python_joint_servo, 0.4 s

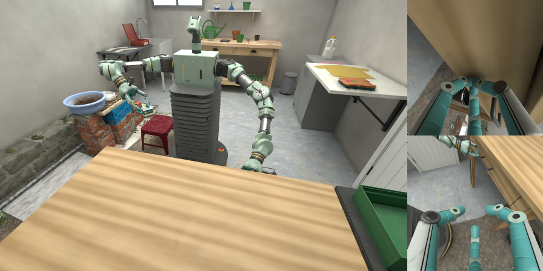R joints 92 56 -83 104 -83 61 -103, 538 -144 935, 26 72 -64, 71 -60 -38, 44, tips 0 -30 147, 26 15 147, -26 15 147. L joints 81 42 -124 49 52 21 -119, 767 398 734, 87 -28 -39, 45 16 88, 0, tips 0 1 144, 4 -8 146, -6 -7 147. Torso joints 209. Base. Camera 1290 359 1358, -80 -19 -57, -24 97 1
right.servo_j([1.604, 0.971, -1.441, 1.822, -1.446, 1.060, -1.800])
right.gripper.move(0.044)
right.move_thumb(0.000, -0.030, 0.147)
right.move_index(0.026, 0.015, 0.147)
right.move_middle(-0.026, 0.015, 0.147)
left.servo_j([1.419, 0.739, -2.171, 0.861, 0.905, 0.365, -2.083])
left.gripper.move(0.000)
left.move_thumb(0.000, 0.001, 0.144)
left.move_index(0.004, -0.008, 0.146)
left.move_middle(-0.006, -0.007, 0.147)
torso.move(0.209)
base.move(0.000, 0.000, 0.000)

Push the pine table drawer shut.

right.servo_j([1.604, 0.972, -1.441, 1.823, -1.447, 1.060, -1.799])
left.servo_j([1.412, 0.759, -2.139, 0.890, 0.915, 0.344, -2.113])
left.gripper.move(0.036)
left.move_thumb(0.000, -0.020, 0.128)
left.move_index(-0.025, 0.014, 0.119)
left.move_middle(0.024, 0.014, 0.119)
